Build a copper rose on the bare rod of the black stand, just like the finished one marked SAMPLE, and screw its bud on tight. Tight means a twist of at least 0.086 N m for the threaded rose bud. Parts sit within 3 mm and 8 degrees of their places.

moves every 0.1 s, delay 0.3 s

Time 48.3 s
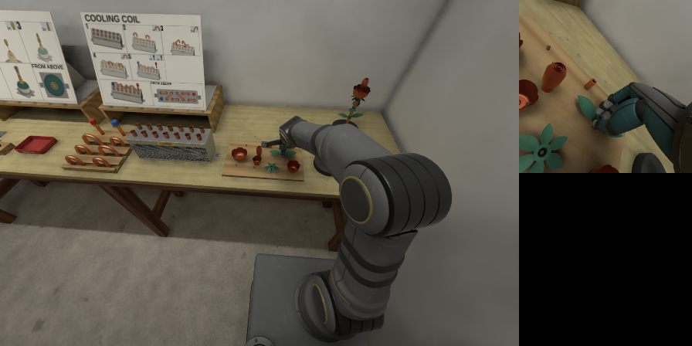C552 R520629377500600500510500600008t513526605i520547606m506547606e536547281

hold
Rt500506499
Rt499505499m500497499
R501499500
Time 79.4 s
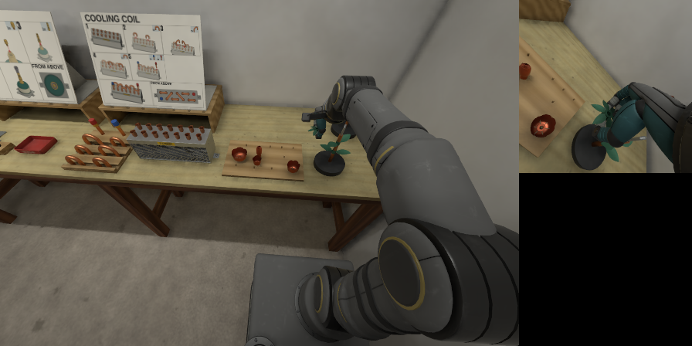C552 R543593364500600500506500600004t515526590i515547592m505537556e538544259

R529495505m500500499
R514498502
hold
R501500500t499502499i500497499
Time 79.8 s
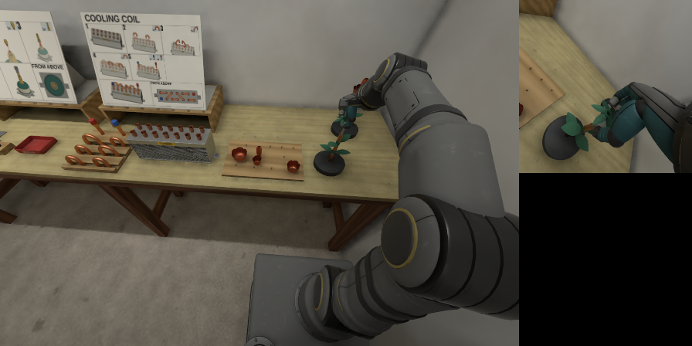C552 R560587366499600500503500600004t514526591i516547592m505537555e541544264

Rt499501499m500500501
Rm500500502
R501503501503502503500
R501506502505504506500t500502499
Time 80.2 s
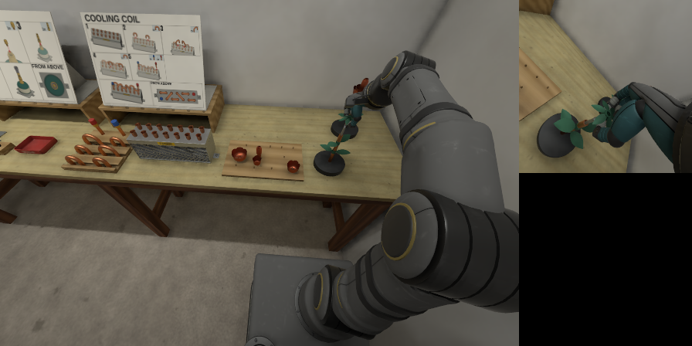C552 R562587366500600500504500600004t514526591i515547592m505537554e541544266

R501507502506505507500
R501507501505504506500
R500505501
R500504500501501502500
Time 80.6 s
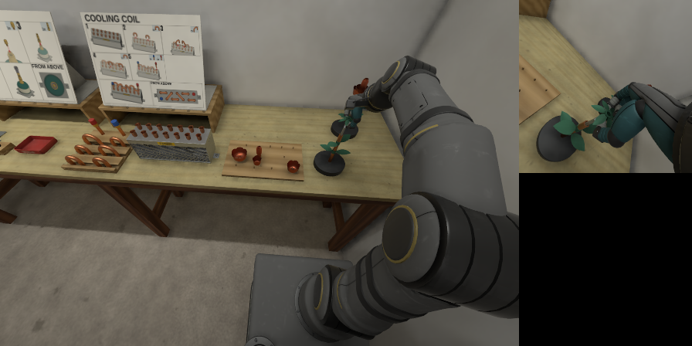C552 R562588367496600504506496600004t514525591i515547592m505537556e541544265

R500504501
R500504500
R501503500
hold
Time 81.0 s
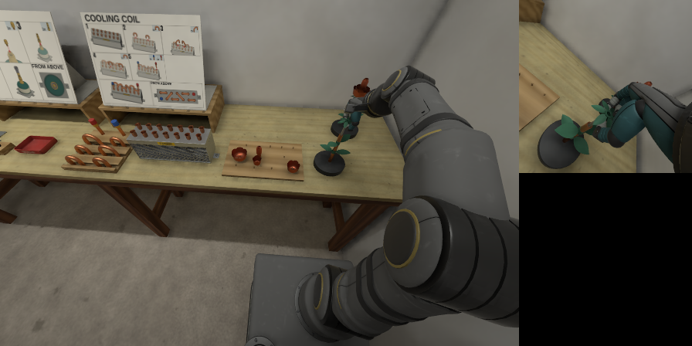C552 R562590367492599508509493599004t514526591i515547592m505537556e541544264

hold
R501500501
hold
R501502501
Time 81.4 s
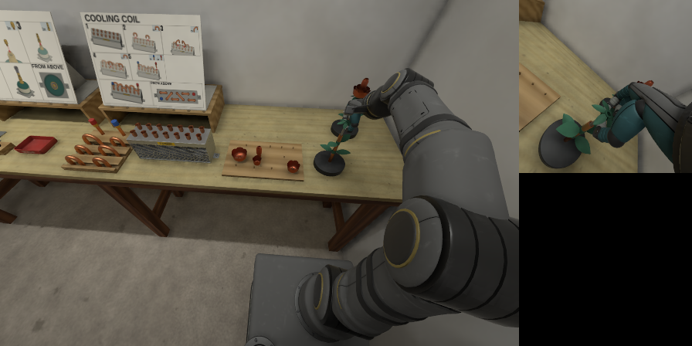C552 R562591367491599507510494599004t514526591i515547592m505537556e541544264

R500511501
R500521501
R500524500
R501520501
R501512500
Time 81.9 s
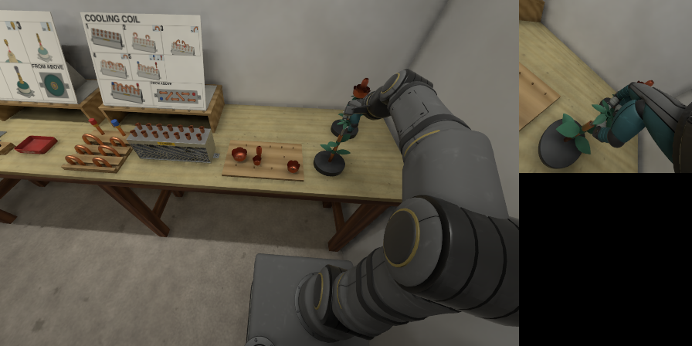C552 R562592367491599507510493599004t514526591i515547592m505537556e541544264

hold
hold
hold
Rt500501499m500500501
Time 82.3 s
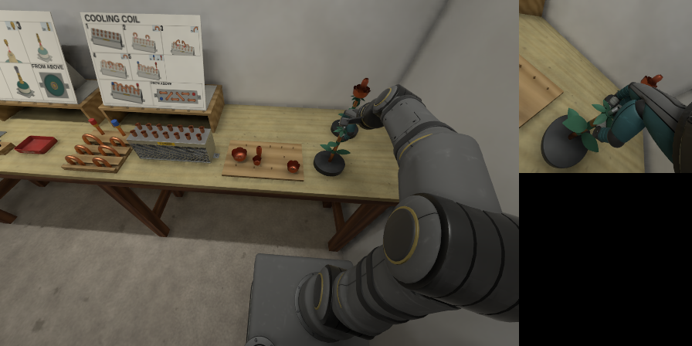C552 R562599367491599507510494599004t514526591i515547593m505537556e541544264

Rt500501500i500499500
Rt500499500i500501500m500500499
Rt500498500i500501500m500500499
Rt500498500i500502500
Rt500497500i500503500
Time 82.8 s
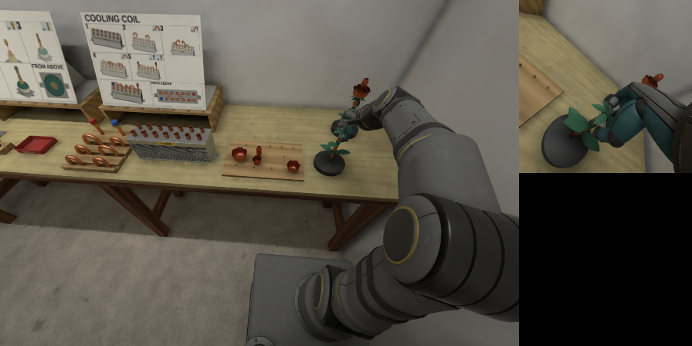C552 R562600367491599507510494599005t514525591i515548593m505537557e541544264

Rt499495500i499507499m500500501
Rt499490500i498512499m500499504
Rt499487502i498516499m500500505
Rt499492500m500500504
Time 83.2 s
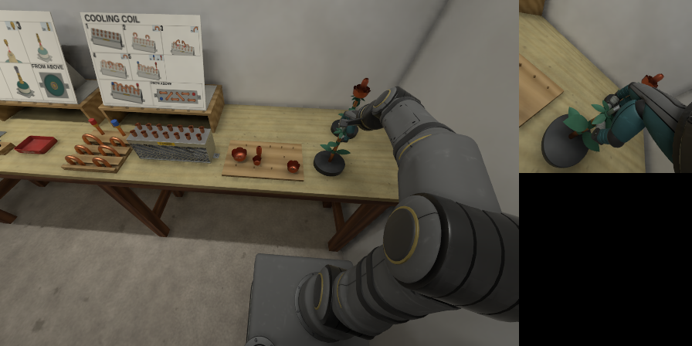C552 R562600367491599507510494599009t514522591i515551593m505537556e541544264

Rm500500503
Rt500500499
hold
Rm500500501
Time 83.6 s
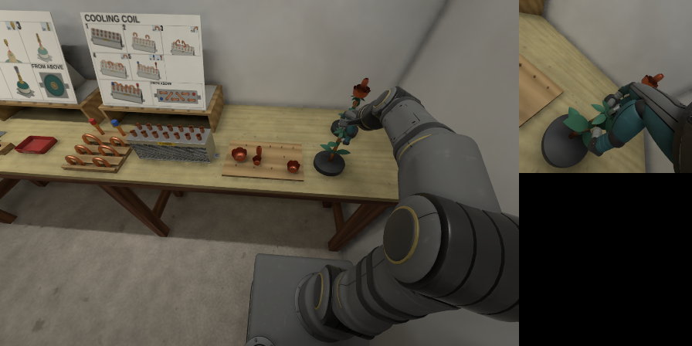C552 R562600367491599507510494599029t513510591i513567592m505537561e541544264

hold
Rm500500501
hold
Rm500500501
hold
Rm500501502
R500501501
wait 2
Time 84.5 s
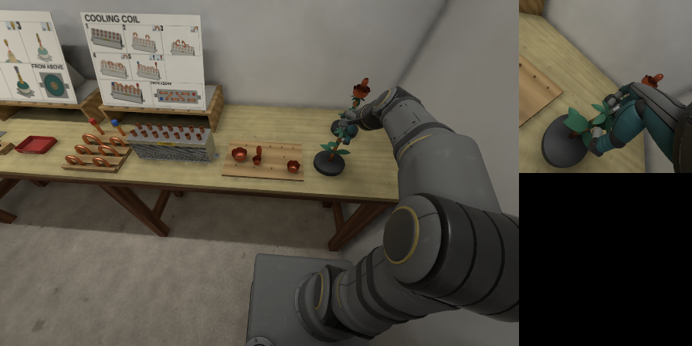C552 R562600367491599507510493599029t513510591i513568592m505536562e541544264

hold
R500492501499500499500
R499482501498500498500
R499469502497500496500m500499500
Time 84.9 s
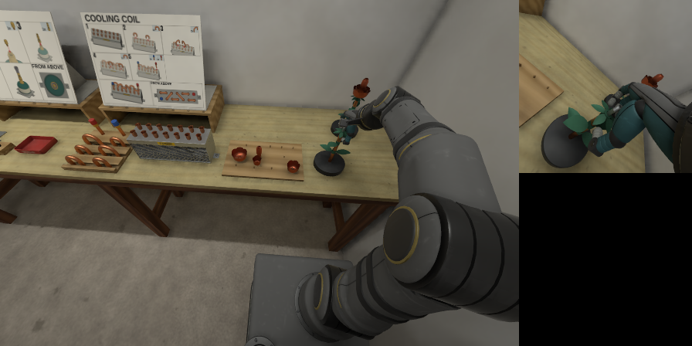C552 R562600367491599507510493599029t513510591i513568592m505537563e541544264

R499462501495500495500m500499499
R500463501495500494500
R500470501496500495500m500500499
R501482501
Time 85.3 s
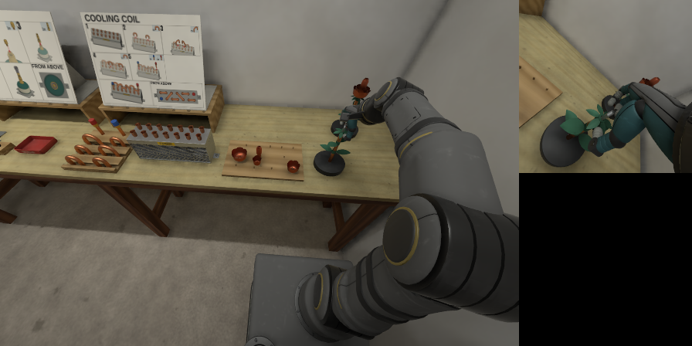C552 R562594367493600506509495599029t513510591i513568592m505537564e541544264

R501491501
hold
hold
R500500500
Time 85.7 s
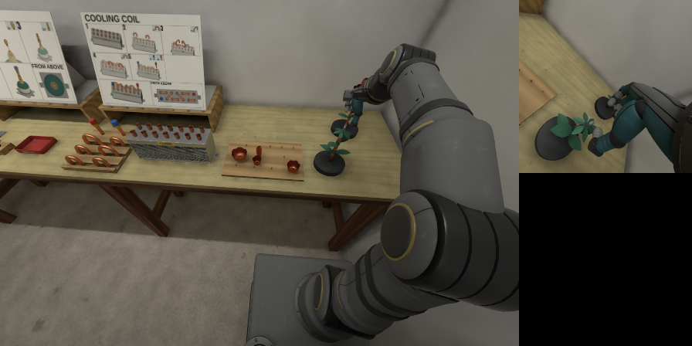C552 R562583367500600501509499600029t513510591i513568592m505536563e541544266

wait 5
Ri500501501
Rt501497506i501506508m499501510
Rt502490512i502513512m499509527
Rt499483512i505518510m499533539
Rt500483506i505511505m501550531
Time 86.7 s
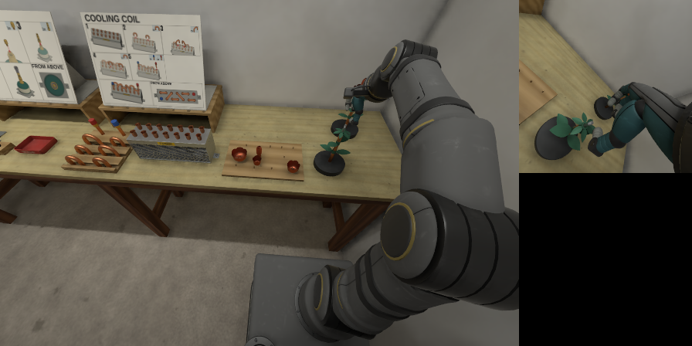C552 R562583367500600501509499600029t513510591i513568592m505536562e541544266

Ri505503501m501537514
Rt500495499i503501500m501522501
Rm501510499
hold
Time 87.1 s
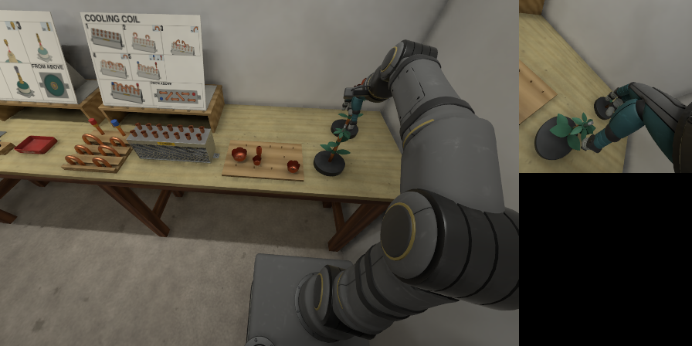C552 R562583367500600501509499600062t513497604i516586604m504555599e541544266

R494502500500499500500t500506501i500494501m500494500
R483507501500496500500t500511501i500490501m500494500
R469512502500493500500t500508501i500495500m500495500
R457518503499490500500t499505500i500496499m500496500
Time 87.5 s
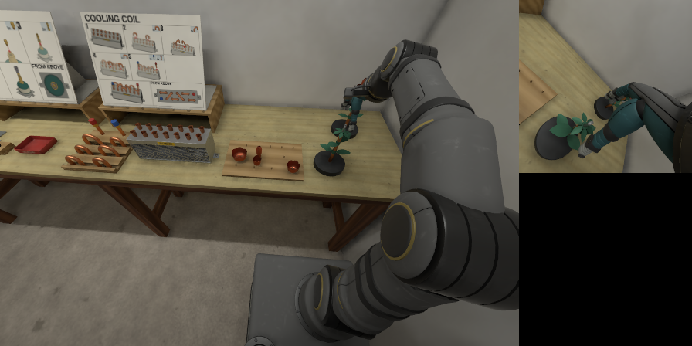C552 R562583367500600501509499600081t513489603i520589604m506589605e541544266

R449521504499489500500t499504500i500499500
R445523504499488500500t500501500i500499500
R444523504500488500500
R445523504500488501500t500499500m500499500
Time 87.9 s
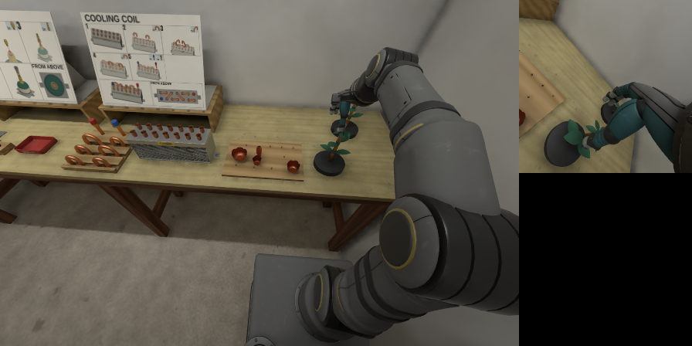C552 R555585368500600501504499600070t513499605i520580605m506582605e540544265

R445522504500488501500
R445523504500488500500
R445522504500488500500
R445523504500488500500
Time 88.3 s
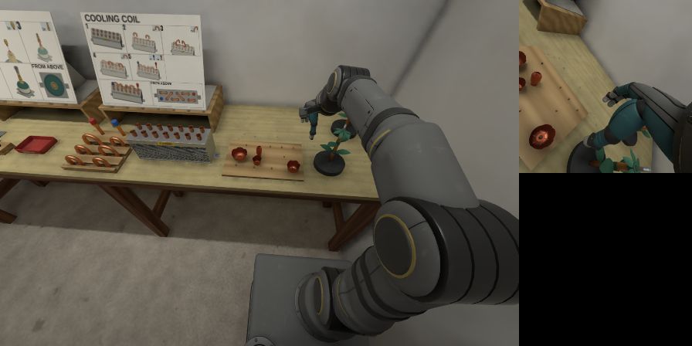C552 R533594369500600500488500599067t513500604i520579605m505579605e539544265

R445522503500488501500
R444522503500488501500
R445522504500488501500
R445523504500489500500
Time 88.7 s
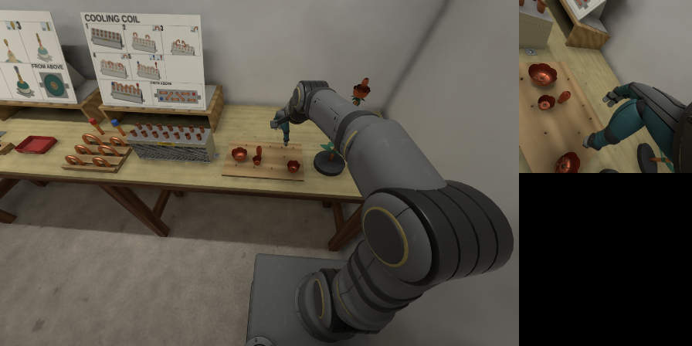C552 R513603371500600500473501596066t513500604i520579605m505579605e538544270

R449521503500489500500
R456518503501491500500
R469512502501493501500
R484507501
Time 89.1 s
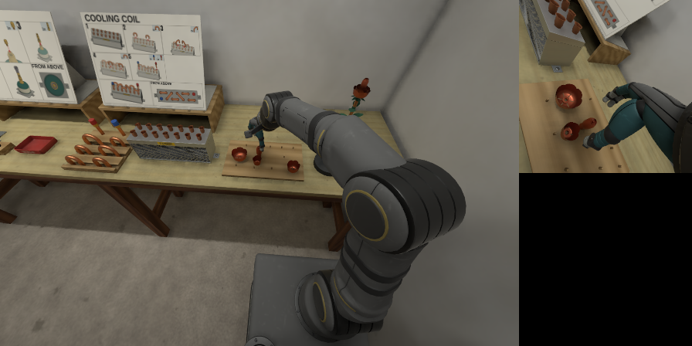C552 R493611372500600499460501591066t513500604i520579605m505579605e535546279

hold
R500500500
hold
hold
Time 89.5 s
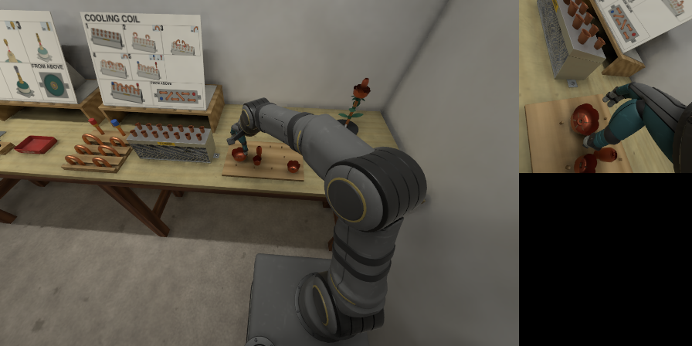C552 R481616372500600500451500587066t513500604i520579605m505579605e533549284

hold
hold
R502499501
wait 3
R499510499
R497521498
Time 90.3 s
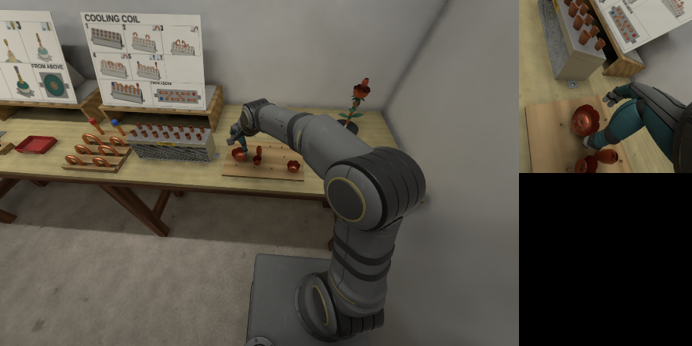C552 R481616373500600500451500587066t513500604i520579605m505579605e533549285

R496526499
R498524499
R500515500500499500500
hold
